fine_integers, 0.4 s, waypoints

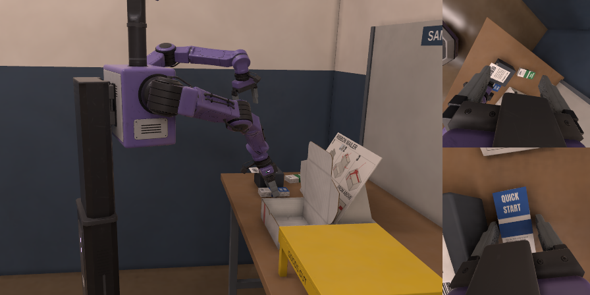R 619 0 19, 35 -11 -93, -29 -96 0, 71. L 612 249 358, 26 13 -96, 95 12 28, 94. Base. Camera -292 -1394 603, 42 88 -24, 91 -42 2
61891,48,1879,29989,-4426,5689,7119,61190,24934,35776,19660,22662,4177,9400,0,0,0

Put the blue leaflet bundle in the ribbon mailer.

61909,44,1882,29988,-4436,5701,4219,61197,24931,35768,19660,22663,4173,9400,0,0,0
